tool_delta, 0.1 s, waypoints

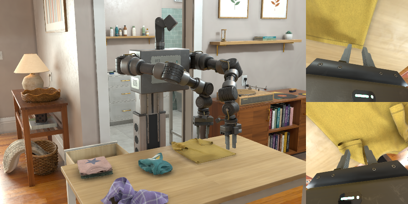R 281 592 1807, -3 100 0, -99 -3 -13, 43. L 412 598 1646, 3 100 -6, 89 0 46, 32. Base. Camera 1445, 0 21 98, 100 1 0

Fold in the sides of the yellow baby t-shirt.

R500502514500500500500 L501501513 B501500500
